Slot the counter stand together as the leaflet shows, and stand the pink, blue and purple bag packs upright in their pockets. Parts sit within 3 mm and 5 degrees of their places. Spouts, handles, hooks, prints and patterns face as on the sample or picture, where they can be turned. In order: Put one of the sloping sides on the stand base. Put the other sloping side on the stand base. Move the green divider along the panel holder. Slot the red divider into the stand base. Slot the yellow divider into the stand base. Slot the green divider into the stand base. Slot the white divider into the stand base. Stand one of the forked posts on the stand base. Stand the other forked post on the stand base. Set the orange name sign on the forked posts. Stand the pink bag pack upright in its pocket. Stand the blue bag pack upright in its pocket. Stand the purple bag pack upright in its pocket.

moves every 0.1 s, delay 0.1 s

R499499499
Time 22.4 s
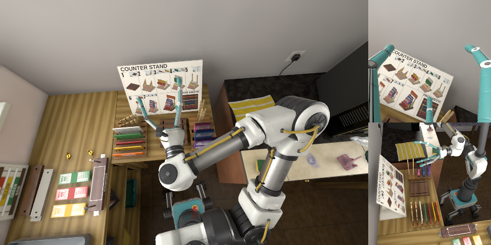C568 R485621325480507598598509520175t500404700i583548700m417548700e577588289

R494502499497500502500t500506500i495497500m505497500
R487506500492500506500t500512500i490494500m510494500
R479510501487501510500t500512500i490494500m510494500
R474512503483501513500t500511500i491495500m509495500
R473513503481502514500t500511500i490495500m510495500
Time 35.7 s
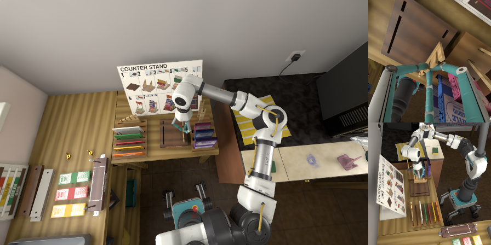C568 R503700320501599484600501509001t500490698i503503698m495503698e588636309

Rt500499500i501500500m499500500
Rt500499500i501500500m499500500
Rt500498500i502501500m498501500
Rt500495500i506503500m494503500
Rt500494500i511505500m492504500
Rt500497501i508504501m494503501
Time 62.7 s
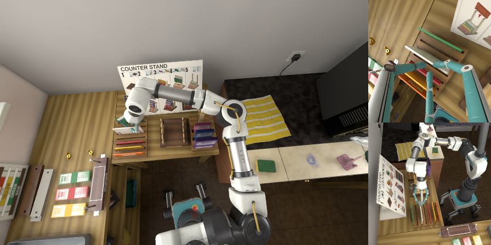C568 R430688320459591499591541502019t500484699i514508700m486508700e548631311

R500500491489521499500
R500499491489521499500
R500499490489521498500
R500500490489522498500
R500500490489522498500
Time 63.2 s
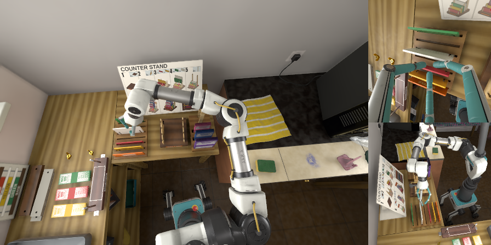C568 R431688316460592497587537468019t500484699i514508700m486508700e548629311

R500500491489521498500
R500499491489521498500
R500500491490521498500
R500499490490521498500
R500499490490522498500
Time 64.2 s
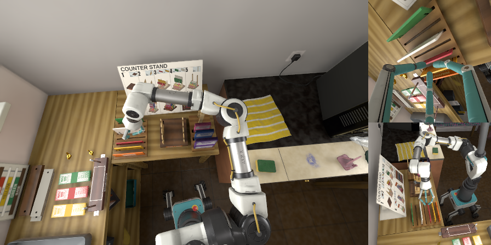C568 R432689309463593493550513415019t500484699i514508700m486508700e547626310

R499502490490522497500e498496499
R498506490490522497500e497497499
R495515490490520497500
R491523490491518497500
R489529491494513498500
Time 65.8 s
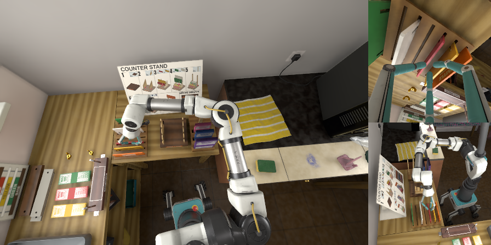C568 R426705303465593490513494401019t500484699i514508700m486508700e541631310

R491522497
R493519497t500502500i497498500m503498500
Rt500505500i496497500m504497500
R497504498i495497500m505497500
Rt500505500i495498500m505497500
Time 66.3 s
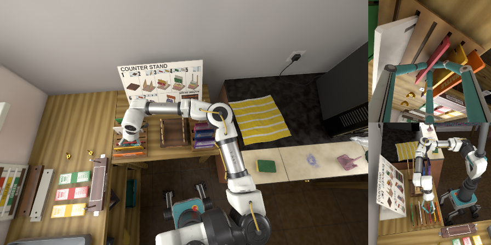C568 R424712302465593489513494401011t500488699i511506700m490506700e538634310

Rt500499500i495498500m505497500
Rt500499500i495497500m505497500
Ri500499499m506496499
Rt500510497i490494495m511494495
Rt500520493i479488489m521488489
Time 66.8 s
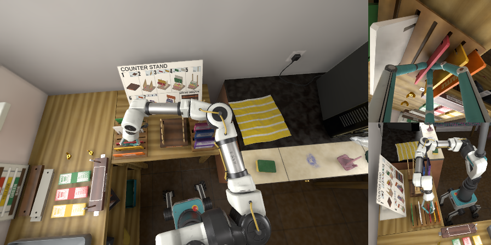C568 R424712302465593490513494401005t500487700i506504700m495503700e538634310

Rt500526489i470483484m529483483
hold
R500493499t500524490m528482483
R500483499
R502470499
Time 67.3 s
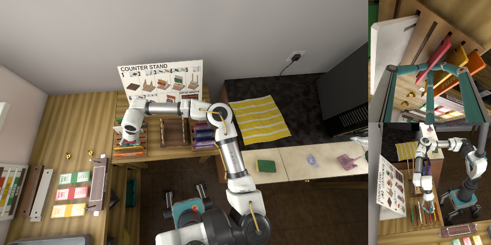C568 R424711302465593490513494401000t500491698i504504699m497504699e538634310

R507458499
R519453499
R533456500500501500500
R547465501501501500500e547480501
R557475501e557486501
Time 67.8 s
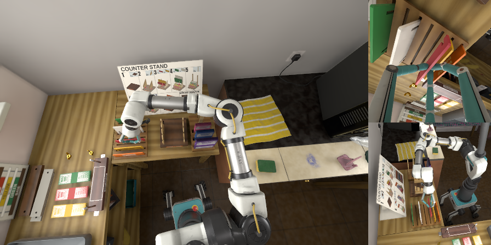C568 R431695303464593490512494401000t500491698i504504699m497504699e544626310

R563482501501501500500e562490499
R566486501
R566487501501501499500
R566488501501501499500
R566488501501501499500
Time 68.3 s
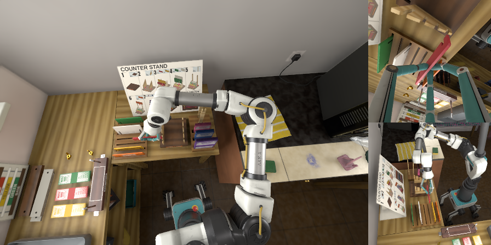C568 R460687304464593493510496401000t500491698i504504699m497504699e575621308

R566488501501501499500
R562494501e562506481
R556504500501501500500
R542515500
R525522500
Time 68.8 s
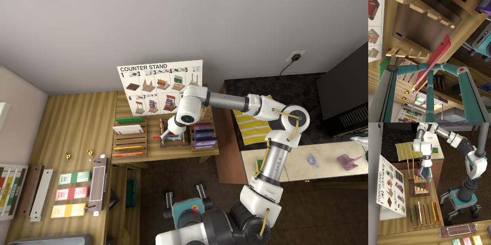C568 R483686305463593495509498400000t500491698i504504699m497504699e596623302

R510520499
R502512499
R500505499500500499500
hold
hold
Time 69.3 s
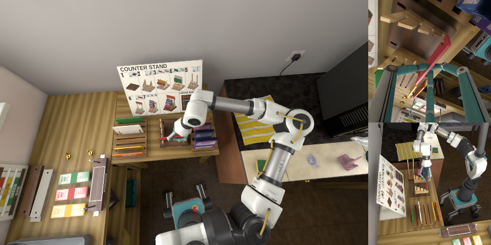C568 R488692305464593495508498400000t500491698i504504699m497504699e602627300

hold
R498502501497499499500
R498505503495498499500
R498506503495498500500
R499506502497499500500
R499505499
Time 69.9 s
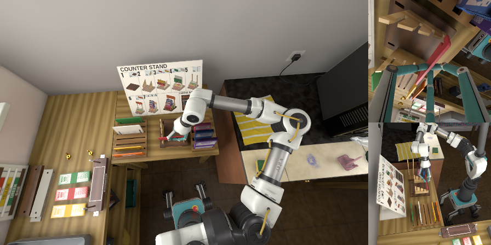C568 R487694306465593490510493401000t500491698i504504699m497504699e601628301

R499506499
R499508499
R499509499
R500509498
R500508498
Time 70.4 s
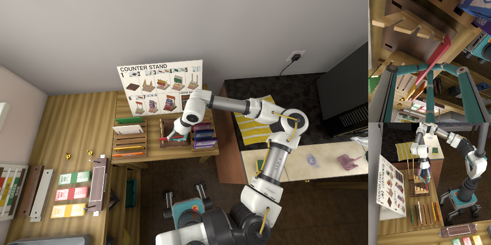C568 R487697306465593489510492401000t500491698i504504699m497504699e601630302

hold
R499502499
hold
hold
hold
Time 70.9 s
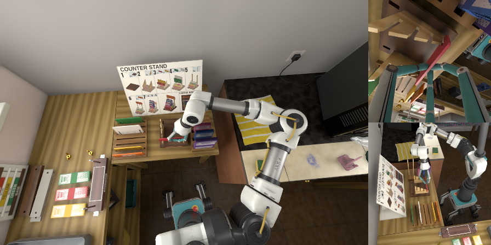C568 R487699306465593489510492401000t500491698i504504699m497504699e601632302

R499500499501500499500
R498501499501500497500
R498502499
R498503499
R499504499
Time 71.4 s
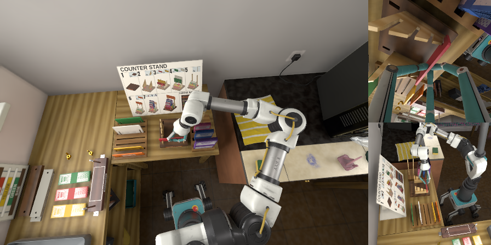C568 R487700306467594490510493401000t500491698i504504699m497504699e600631303

R500504499
R500505499
R500506499
R499507499
R499507499
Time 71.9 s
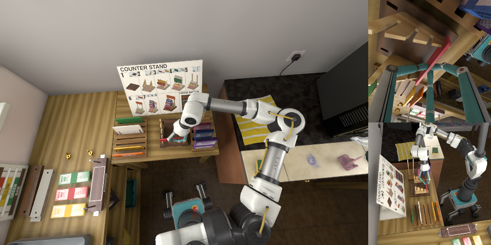C568 R487703306467594490510493401000t500491698i504504699m497504699e599632303

R499505499
hold
hold
hold
R500503498501500500500
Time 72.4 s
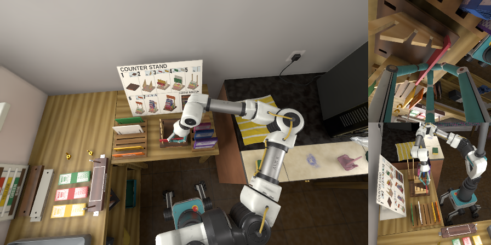C568 R487704306467594490510493401000t500491698i504504699m497504699e599633303

R500506498
R500509498
R500510499e502504500
Re501503500
hold
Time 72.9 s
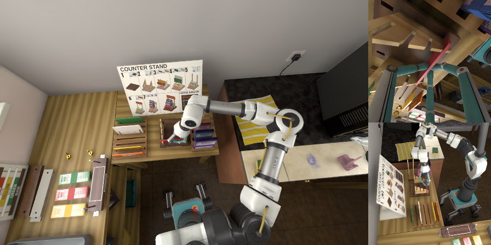C568 R487707306467594490510493401000t500491698i504504699m497504699e600634303

Ri472482484
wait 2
R500501499
R500500499500500500500t500518493i478486489m522486488
R500499499t500506498i492495497m508495497
R500498499t500499500i501500500m499500500
Rt500499500i501500500m499500500
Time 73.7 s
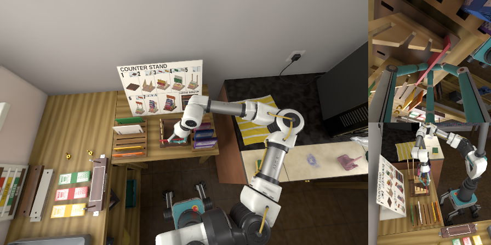C568 R487707306466594490510493401003t500490699i505505699m495505700e600633303

Rt500499500i501500500m499500500
Rt500498500i502500500m499500500
Rt500494500i506503500m494503500
Rt500494500i507503500m490504499
Ri506502500m492503499
R501494499t500500501m497500500
R504484500t500502501
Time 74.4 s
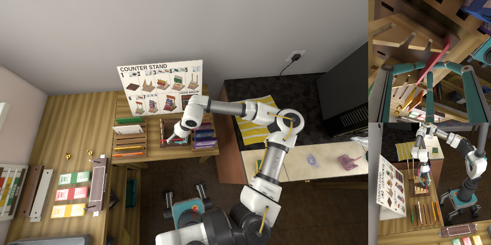C568 R488707306466594490510493401020t500482699i513508699m486509699e600633303

R501472500
R490461498501500501500
R473462494501500502500e481481504
R454470489502500503500
R442479486502500503500
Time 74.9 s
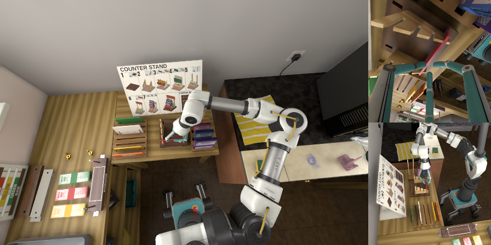C568 R485696306466593491510494401019t500484700i514508699m486508699e598629302

R435485484502500504500
R434487485502500504500
R434487484502501504500e446490510
R434489484502501504500e445490507
R434491484502501504500e444491504
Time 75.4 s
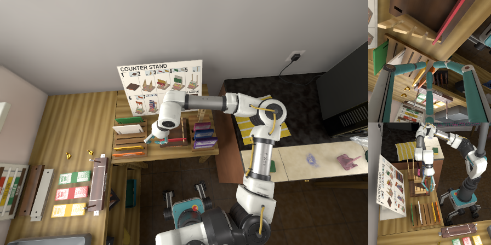C568 R460689301461592493510497401019t500484700i514508699m486508699e576623308

R437499486502500504500e447495502
R442511487e450503502
R453521490501500503500
R466525494
R480519496
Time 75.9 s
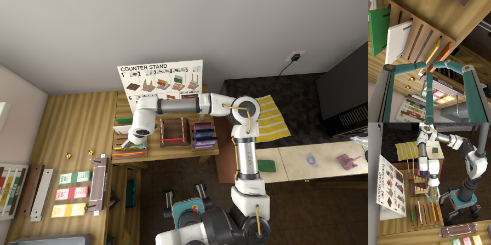C568 R435691295458590495510499401019t500484700i514508699m486508699e554620309

R491511497
hold
hold
hold
hold
